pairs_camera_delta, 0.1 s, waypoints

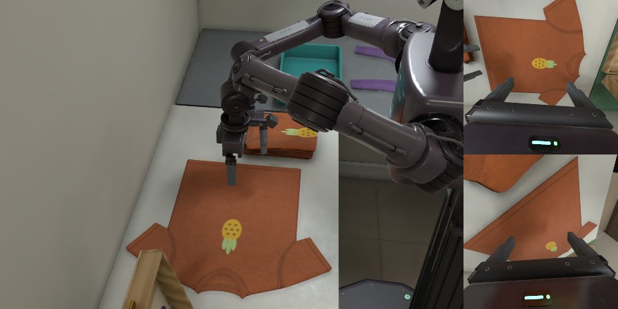R 46 -16 1743, 6 98 17, 80 5 -60, 110. L 11 26 1463, 1 75 66, -17 65 -74, 110. Base. Camera 1245, -1 -75 -66

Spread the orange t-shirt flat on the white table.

R: position x=-20 y=+0 z=-4 rotation rx=+7.5 ry=-9.4 rz=-3.8 | L: position x=+1 y=-1 z=+0 rotation rx=+0.1 ry=+0.0 rz=+0.0 | base forward=+0 left=+0 turn_left=+0.0
